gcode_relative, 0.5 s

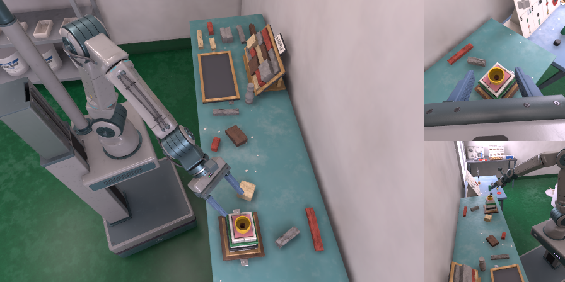R 324 -497 263, 36 -67 -64, -88 -47 0, 68. Base. Camera 192 -749 1019, 18 51 -84, 92 -39 -4

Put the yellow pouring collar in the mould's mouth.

G91 G1 X0.0 Y0.2 Z2.1
